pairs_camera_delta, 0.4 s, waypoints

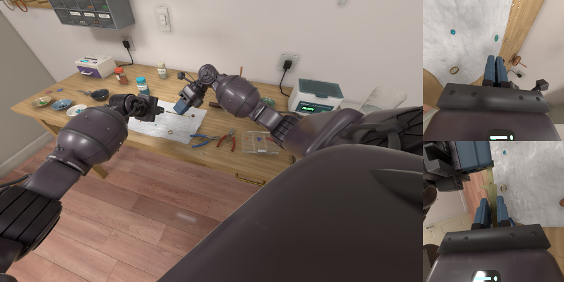R -129 -127 641, -70 65 30, 29 -13 95, 15. L -221 -132 664, 29 -11 95, 23 -95 -19, 2. Camera 502, 0 -66 -75

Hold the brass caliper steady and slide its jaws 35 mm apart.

R: position x=+1 y=+0 z=+0 rotation rx=-0.2 ry=+0.1 rz=-0.1 grip=-7 | L: position x=-6 y=-1 z=+1 rotation rx=+0.2 ry=-0.1 rz=+0.0 grip=-2
